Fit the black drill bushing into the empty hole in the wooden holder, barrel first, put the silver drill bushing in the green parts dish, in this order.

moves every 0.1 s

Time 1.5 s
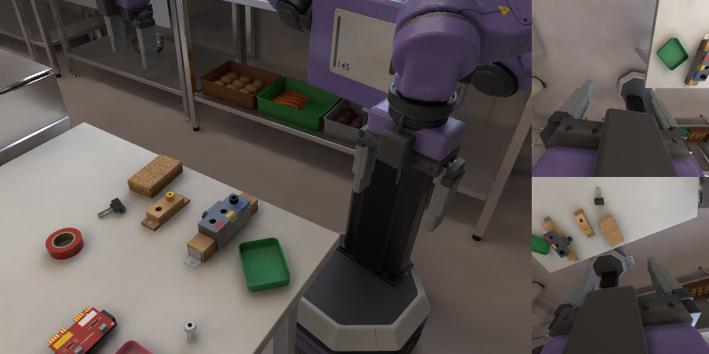C538 R438585450500600500428500570094e473531527 L541596358500600500428500570094e619539390

hold
R503502497
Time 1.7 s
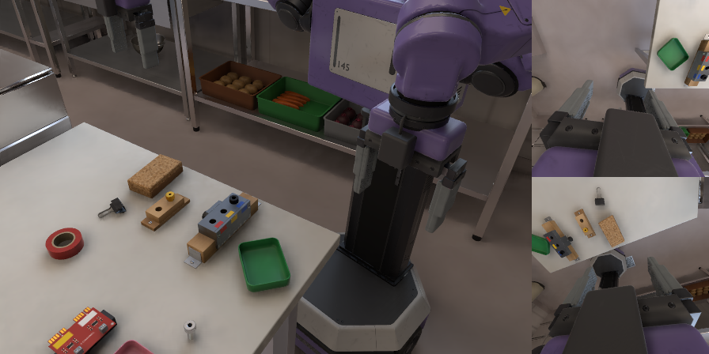C538 R438585450500600500428500570094e473531526 L542596358500600500428500570094e619539390

R507506495500500500491
R515513489499500501500
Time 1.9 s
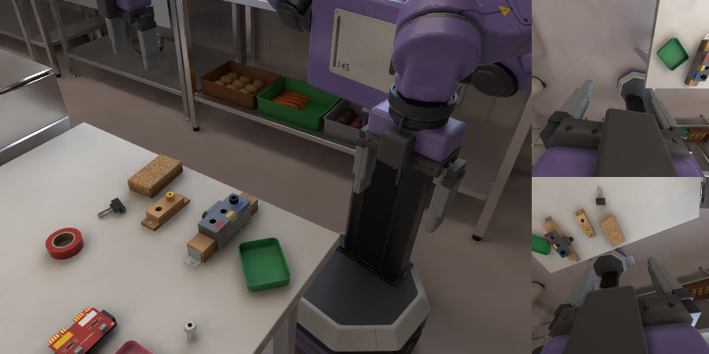C538 R439586449500600500428500570085e473531526 L541596358500600500428500570094e619539390

R524520481499500501483
R532527472498500502500
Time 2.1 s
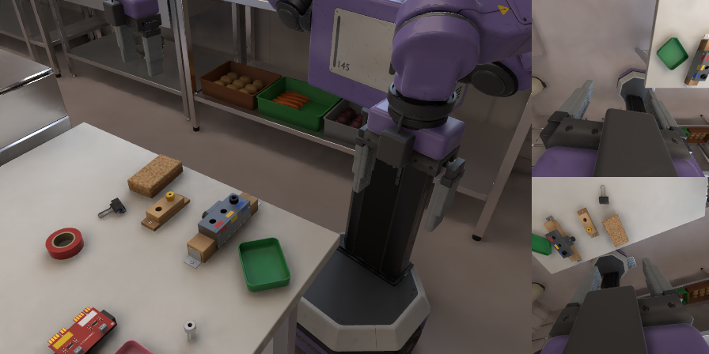C538 R443590446499600499428500570077e474531525 L541596358500600500428500570094e619539390

R538532465498500502492e505499478
R541535461498500502500e505500474
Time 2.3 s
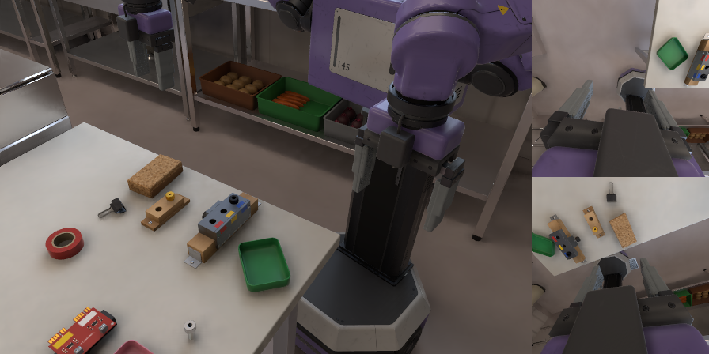C538 R449595441498600499428499570069e475530522 L541596358500600500429500570094e619539390

R543535460498500502493e507501470
R544536459498500501500e509502466
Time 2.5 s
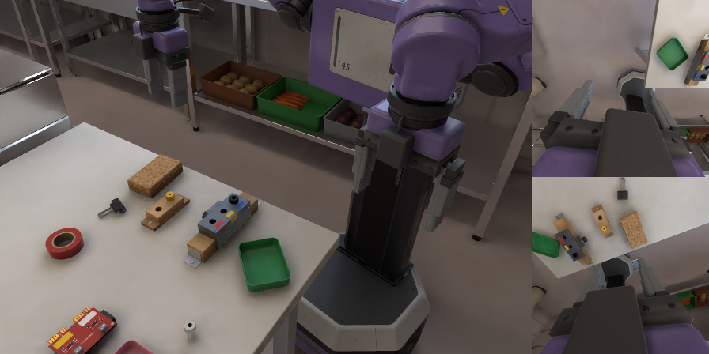C538 R456600434497600498429499570062e476530517 L541596358500600500428500570094e619539390

R544536460497500502492e511503465
R544536460e512505463
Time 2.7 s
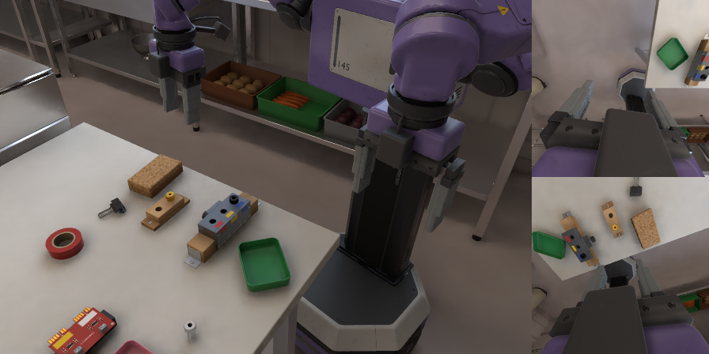C538 R462606428496600497429499570054e477531512 L541596358500600500428500570094e619539390

R544536460497500502492e514507462
R544536460497500502500
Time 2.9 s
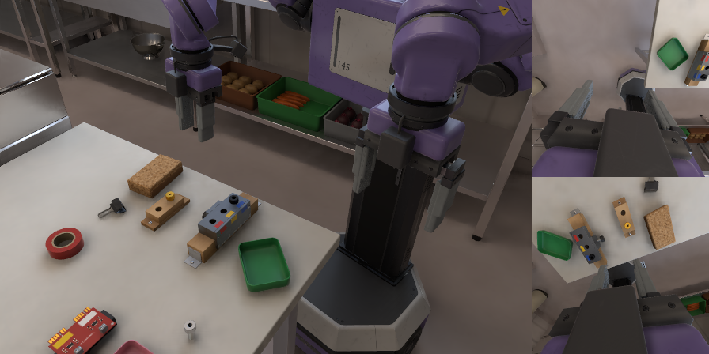C538 R469612422495600496429499570046e479532506 L541596358500600500428500570094e619539390

R544537460497500502496
R540538464
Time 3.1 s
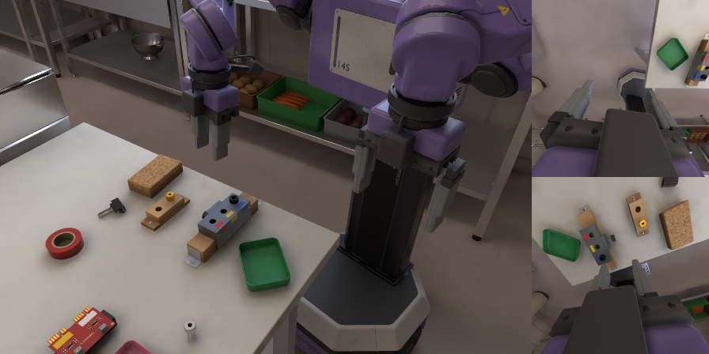C538 R476618416494600495429499570042e482533499 L541596358500600500428500570094e619539390

R533540470498500501500
R524538479
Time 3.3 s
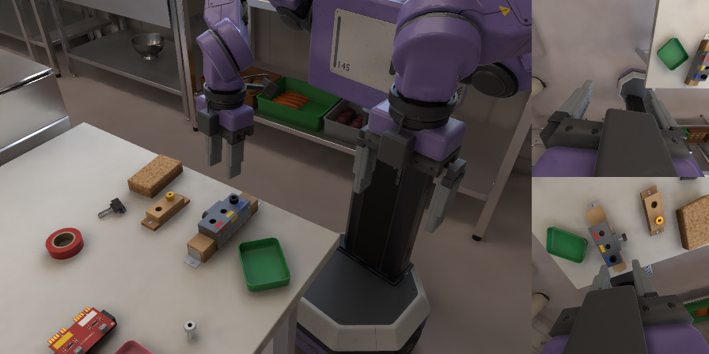C538 R481624411493600494429499570042e485535493 L541596358500600500428500570094e619539390

R514533488
R506523494498500500500
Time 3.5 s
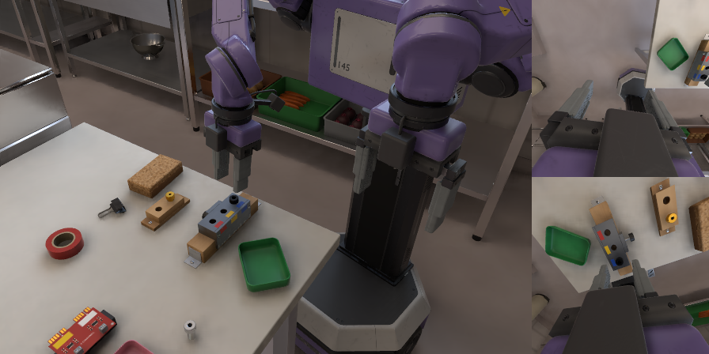C538 R484629409493600494429499570042e487538489 L541596358500600500428500570094e619539390

hold
hold
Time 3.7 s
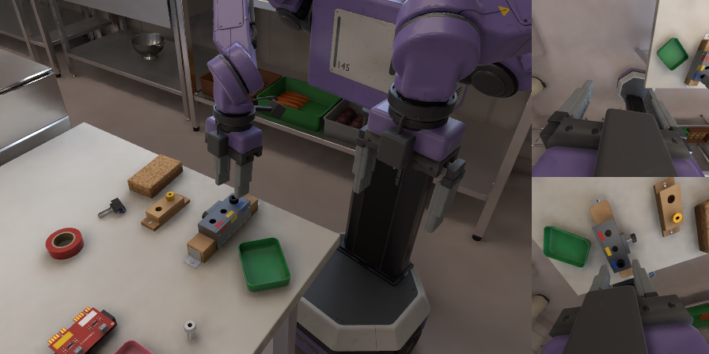C538 R484631409493599493429500570042e487538488 L541596358500600500428500570094e619539390

hold
hold
R500501500
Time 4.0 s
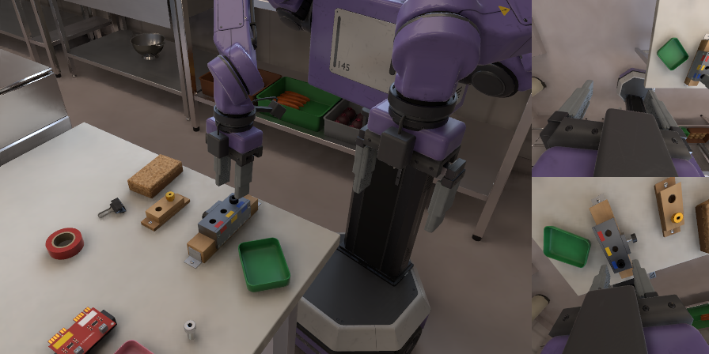C538 R484631409493599493429500570042e487538488 L541596358500600500428500570094e619539390

R500504500
R500509500e496505498
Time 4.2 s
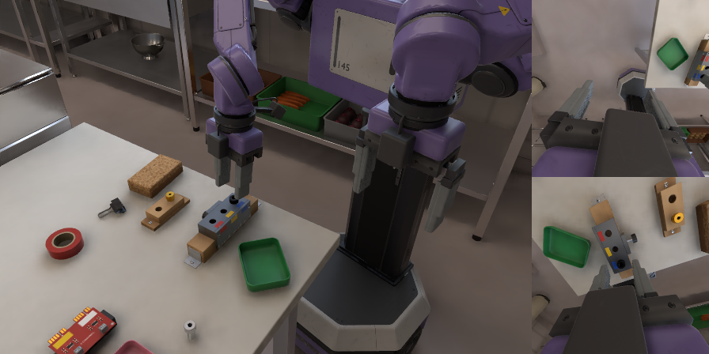C538 R484632409493599493429500570042e487539487 L541596358500600500428500570094e619539390

R500514500
R500517500
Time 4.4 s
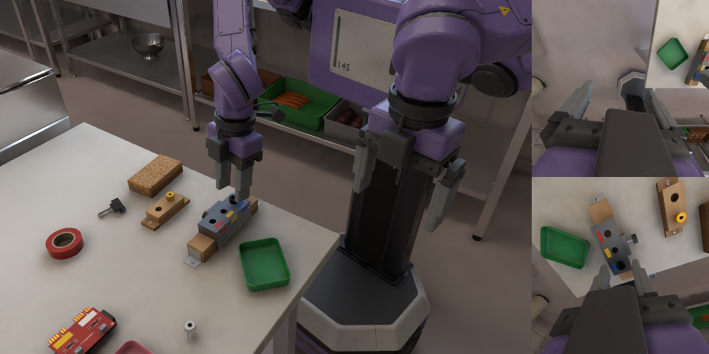C538 R484634409493599493429500570042e486540487 L541596358500600500428500570094e619539390

R499516500
R500514501
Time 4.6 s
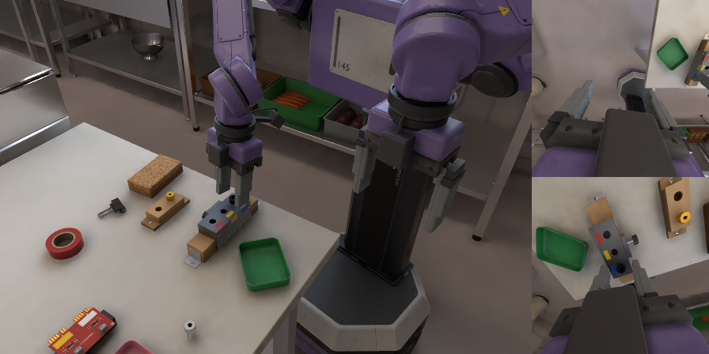C538 R484637409493599493429500570042e486541486 L541596358500600500428500570094e619539390

R500509501
hold
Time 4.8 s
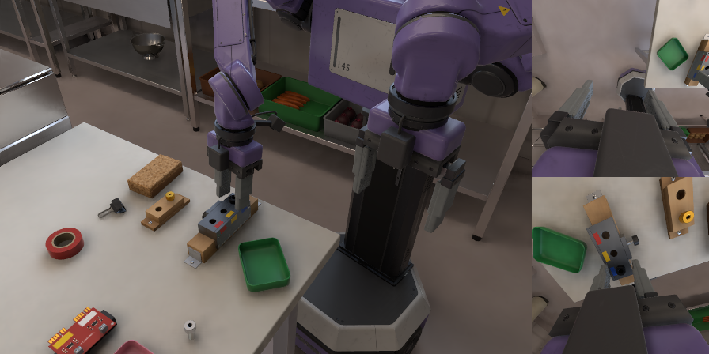C538 R484639409493599493429500570042e486541485 L541596358500600500428500570094e619539390

hold
R500501500500499500460
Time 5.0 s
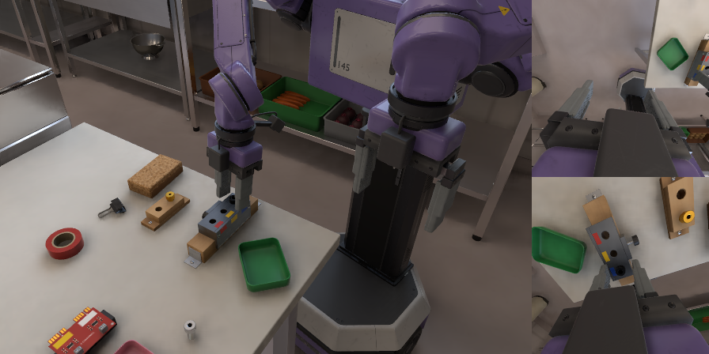C538 R484639409493599493429500570042e486542485 L541596358500600500428500570094e619539390

R500500500500499500460
R500500500500500500464
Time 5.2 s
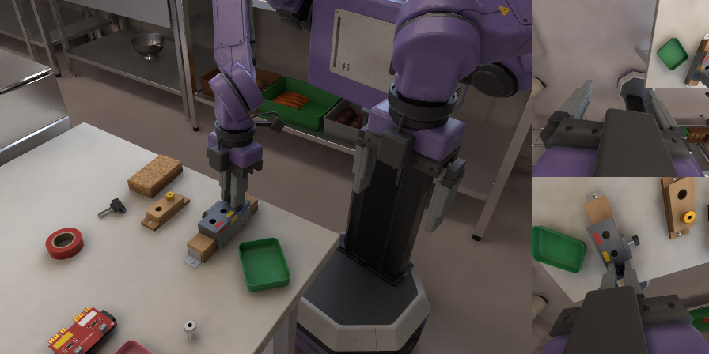C538 R484639409493599493428500570017e486542485 L541596358500600500428500570094e619539390

hold
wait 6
R499495501
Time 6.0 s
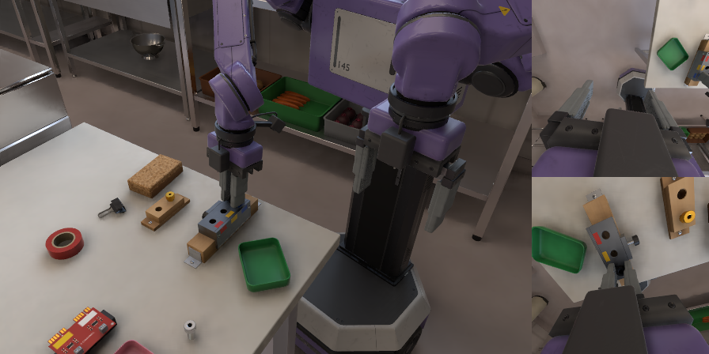C538 R484639409493599493429500570017e486542485 L541596358500600500428500570094e619539390

R499489501
R499480501
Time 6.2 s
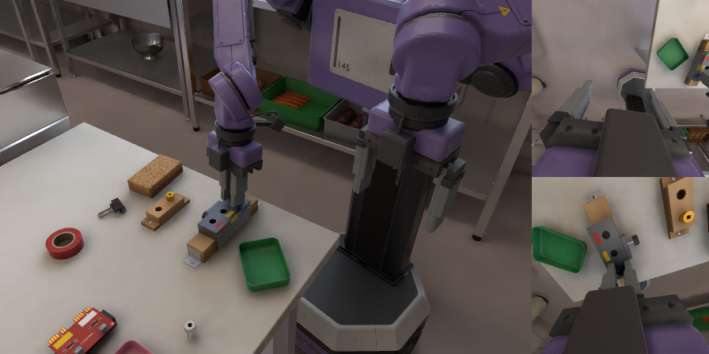C538 R484638409493599493429500570017e486541486 L541596358500600500428500570094e619539390

R497474501
R484474502
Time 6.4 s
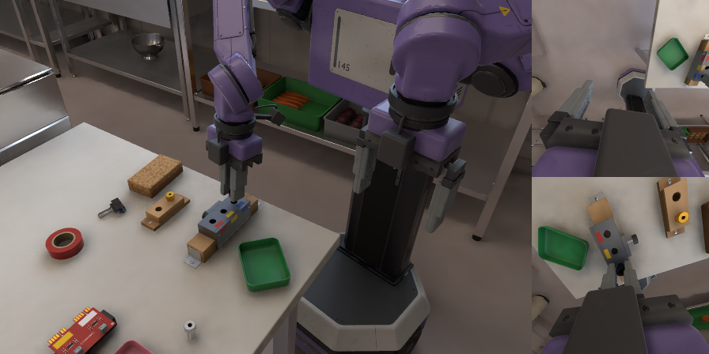C538 R484634409493599492429500570017e486540487 L541596358500600500428500570094e619539390

R468477503
R453485503e479506512
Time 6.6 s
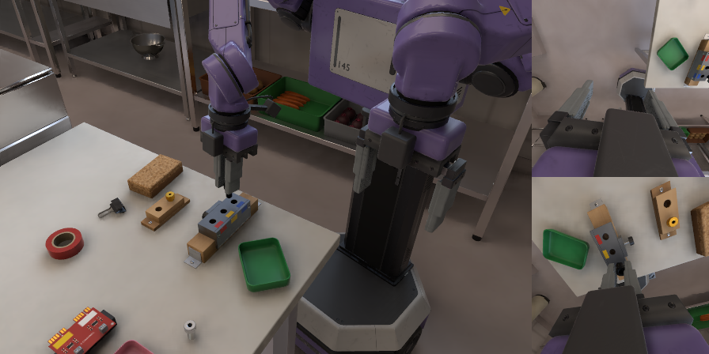C538 R480630409493599492429500570017e485539489 L541596358500600500428500570094e619539390

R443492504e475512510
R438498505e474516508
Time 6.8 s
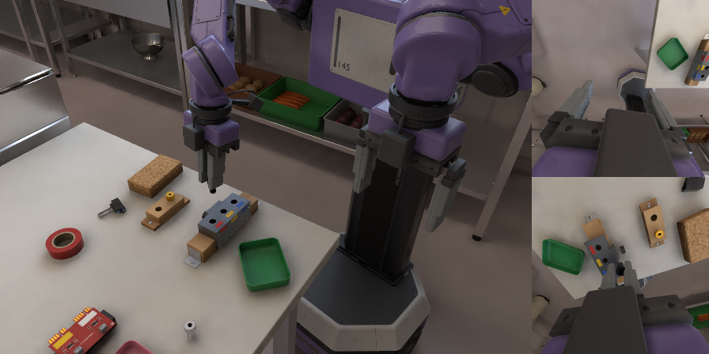C538 R472628409493599493429500570017e481540491 L541596358500600500428500570094e619539390

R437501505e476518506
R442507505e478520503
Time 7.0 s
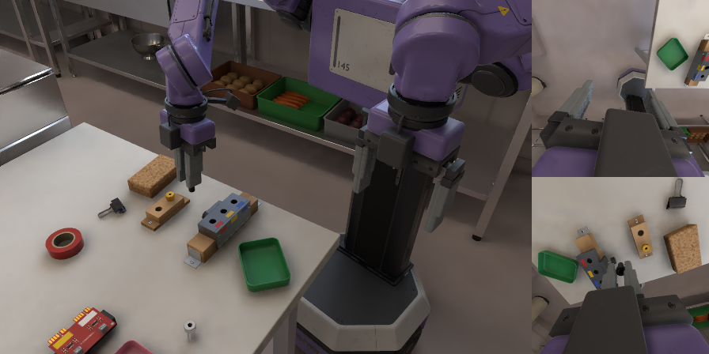C538 R462628410493600493429500570017e477543492 L541596358500600500428500570094e619539390

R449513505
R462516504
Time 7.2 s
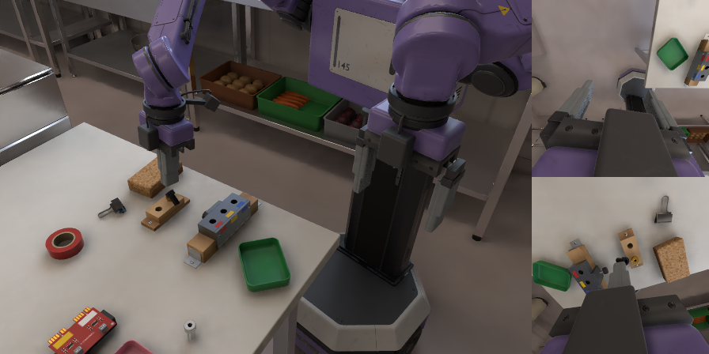C538 R453630411493600493429500570000e474546492 L541596358500600500428500570094e619539390

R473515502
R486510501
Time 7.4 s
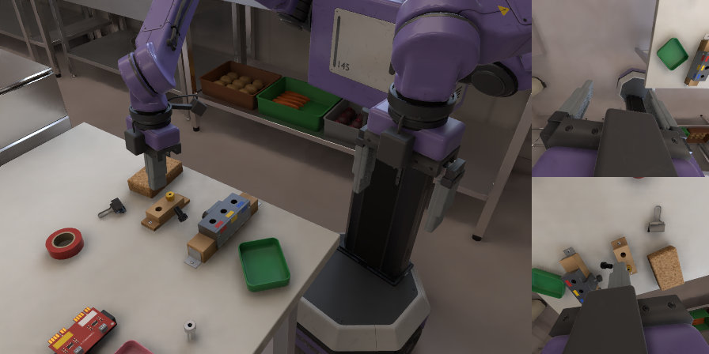C538 R448632411493600493429500570000e472549492 L541596358500600500428500570094e619539390

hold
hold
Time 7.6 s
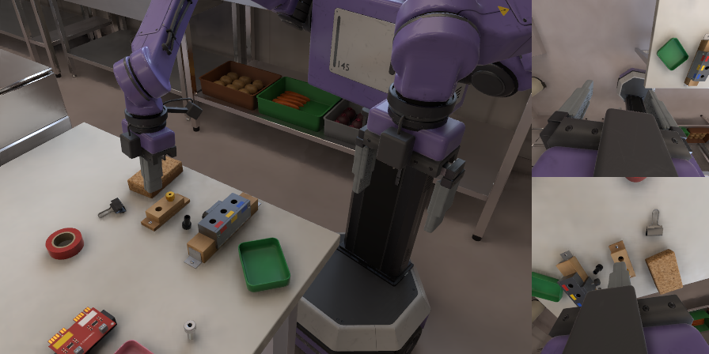C538 R447634411493599493429500570000e471550491 L541596358500600500428500570094e619539390

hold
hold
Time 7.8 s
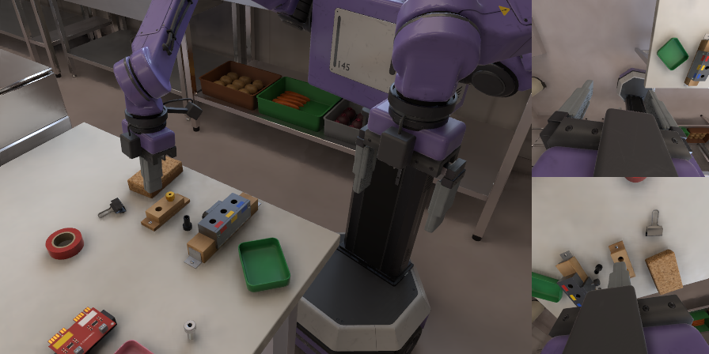C538 R447634411493599493429500570000e471550491 L541596358500600500428500570094e619539390

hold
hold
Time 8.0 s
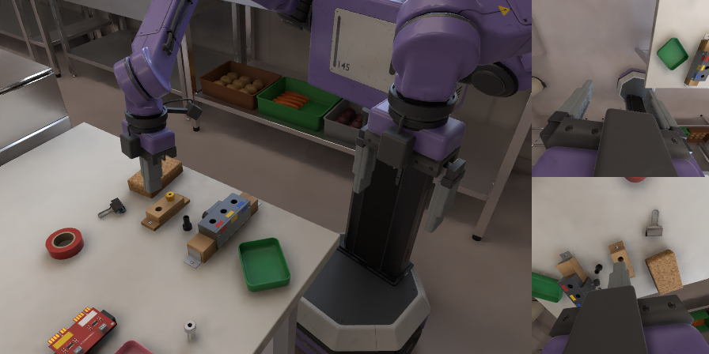C538 R446634411493599493429500570000e471550491 L541596358500600500428500570094e619539390

R502500499499504497510
R504500498498510493520
